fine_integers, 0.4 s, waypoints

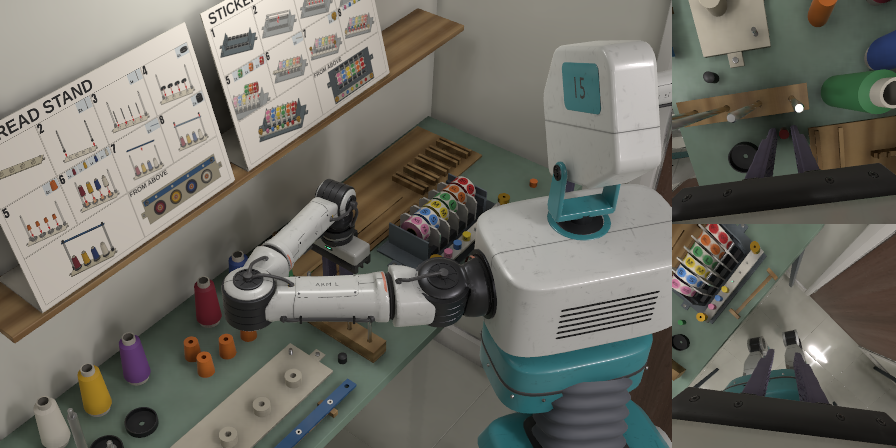R 240 -101 214, 0 0 -100, -34 -94 0, 36. L 333 347 17, 0 0 -100, 81 59 -1, 26. Base. Camera -970 639 1382, 73 -16 -66, -24 -97 -2
24002,-10082,21370,-30953,5342,10,3628,33257,34713,1739,-14229,-27980,79,2644,0,0,0

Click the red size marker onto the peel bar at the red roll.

24001,-10081,21369,-30953,5342,11,3628,33247,34707,1731,-14215,-27984,-9,44,0,7,-1
